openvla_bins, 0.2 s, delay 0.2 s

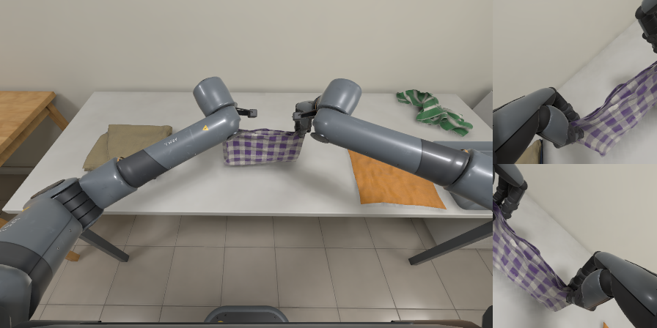R 171 -107 684, -1 60 80, -14 -79 59, 0, tips 16 35 125, 24 51 125, 6 52 126, -13 48 121. L -51 -110 687, -1 61 80, -7 79 -61, 0, tips 17 -35 124, 24 -52 125, 6 -53 126, -13 -47 121. Base. Head 0 52. Camera 1465, 0 -62 -79

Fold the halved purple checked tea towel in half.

128 128 128 128 128 128 0 128 128 128 128 128 128 128 128 128 128 128 128 128 128 128 128 128 128 0 128 128 128 128 128 128 128 128 128 128 128 128 128 128 128 128 128
